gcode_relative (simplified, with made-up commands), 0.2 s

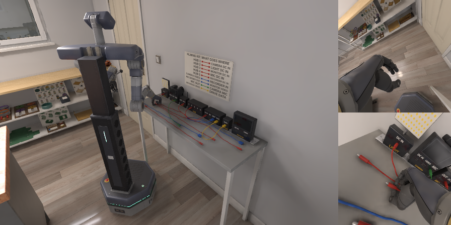R 381 -238 -4, 5 5 -100, 76 -65 0, 5, tips 17 32 106, 18 62 107, 6 43 74, -10 40 66, -22 39 59. L 426 189 109, -4 -22 -97, -46 -86 21, 23, tips 15 -28 124, 23 -66 125, 6 -66 125, -10 -40 66, -21 -39 60. Base. Camera -1172 -741 835, 84 21 -49, 21 -98 -5

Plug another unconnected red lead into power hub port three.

T1 G91 G1 X0.0 Y0.0 Z-1.4 A0.0 B0.0 C0.0 S0.0
T1 M100 (thumb) 0.3 5.1 0.0
T1 M100 (index) 0.7 -3.7 0.1
